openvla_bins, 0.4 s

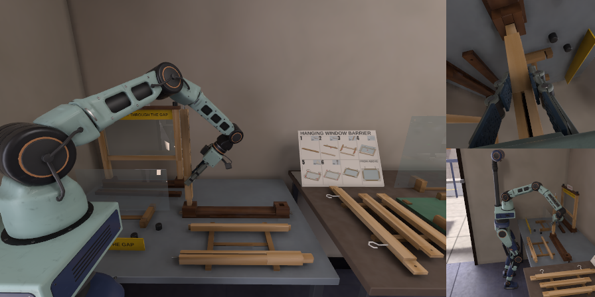R -145 135 932, -67 70 23, -1 30 -95, 29. Base. Camera 582, -1 -95 -30

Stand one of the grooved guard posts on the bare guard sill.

128 135 130 128 128 128 1 128 128 128
